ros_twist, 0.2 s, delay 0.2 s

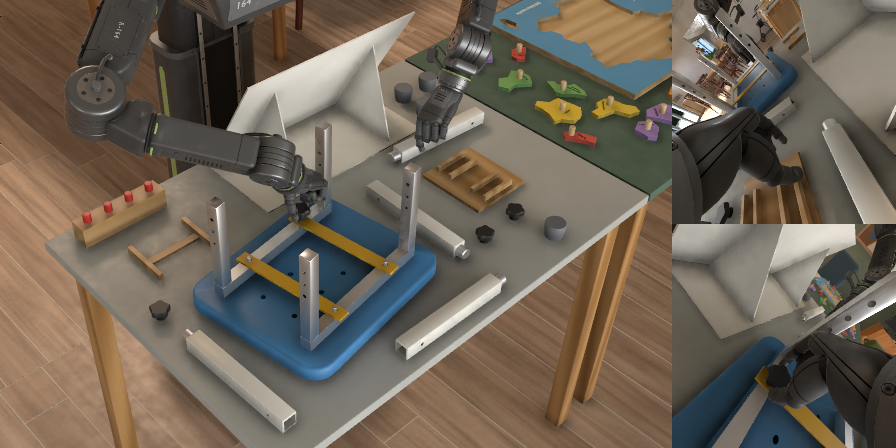R 410 -178 82, 0 0 -100, -26 96 0, 17, tips 11 19 105, 15 60 105, 5 38 59, -9 35 52, -18 34 47. L 414 158 70, 1 0 -100, -15 99 0, 23, tips 13 -15 105, 13 -64 105, 5 -36 62, -8 -34 55, -18 -33 50. Base. Camera 1412 -1037 1203, -55 52 -66, 68 73 1

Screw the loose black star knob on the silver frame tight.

right_twist: {linear: {x: 0.000, y: 0.000, z: 0.000}, angular: {x: 0.00, y: 0.00, z: 0.00}}
right_gripper: {position: 0.022}
right_thumb: {thumb_x: -0.017, thumb_y: -0.115, thumb_z: 0.020}
right_index: {index_x: -0.015, index_y: 0.109, index_z: 0.023}
right_middle: {middle_x: 0.000, middle_y: 0.000, middle_z: 0.000}
right_ring: {ring_x: 0.000, ring_y: 0.000, ring_z: 0.000}
right_little: {little_x: 0.000, little_y: 0.000, little_z: 0.000}
left_twist: {linear: {x: 0.000, y: 0.000, z: 0.000}, angular: {x: 0.00, y: 0.00, z: 0.00}}
left_gripper: {position: 0.023}
left_thumb: {thumb_x: 0.000, thumb_y: 0.000, thumb_z: 0.000}
left_index: {index_x: 0.000, index_y: 0.000, index_z: 0.000}
left_middle: {middle_x: 0.000, middle_y: 0.000, middle_z: 0.000}
left_ring: {ring_x: 0.000, ring_y: 0.000, ring_z: 0.000}
left_little: {little_x: 0.000, little_y: 0.000, little_z: 0.000}
cmd_vel: {linear: {x: 0.000, y: 0.000}, angular: {z: 0.00}}
